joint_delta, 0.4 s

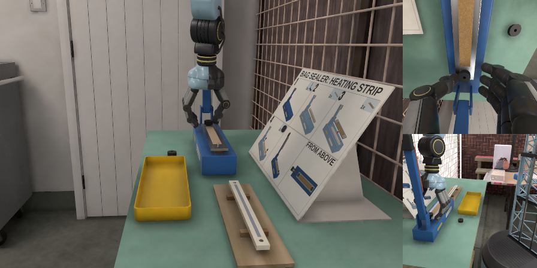R joints 7 65 14 97 -23 14 -119, 745 74 858, 10 12 -99, -76 65 0, 46, tips 0 -37 176, 30 32 178, 0 33 178, -30 32 178. Torso joints 732. Camera -19 -658 1094, 69 67 -27, 70 -71 2

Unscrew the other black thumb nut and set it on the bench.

R466492490518505484527485t500504499i500499500m500501500r500500500
